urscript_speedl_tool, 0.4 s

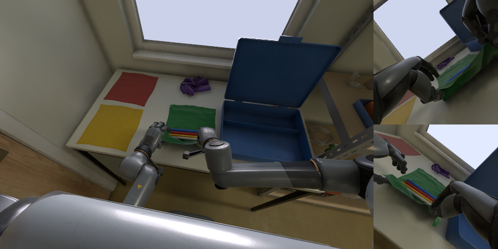R 57 601 309, -10 99 12, 4 -12 99, 0, tips 15 42 123, 24 49 124, 6 50 126, -13 47 121. L -101 617 356, 22 81 55, -22 59 -78, 38, tips 17 -20 124, 26 -74 125, 6 -74 124, -15 -74 121. Base. Head 10 56. Camera 1476, 0 83 56, 100 0 0

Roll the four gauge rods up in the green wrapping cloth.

speedl(in_tool([0.000, 0.000, 0.000, 0.00, 0.00, 0.00]), a=5) # right
rq_move(255) # right
set_thumb([0.000, 0.000, 0.000]) # right
set_index([0.000, 0.000, 0.000]) # right
set_middle([0.000, 0.000, 0.000]) # right
set_ring([0.000, 0.000, 0.000]) # right
speedl(in_tool([-0.001, 0.011, 0.016, -0.02, 0.00, 0.00]), a=5) # left
rq_move(155) # left
set_thumb([0.000, 0.000, 0.000]) # left
set_index([0.000, 0.000, 0.000]) # left
set_middle([0.000, 0.000, 0.000]) # left
set_ring([0.000, 0.000, 0.000]) # left
set_base([0.000, 0.000, 0.000])
set_head([0.00, 0.00])
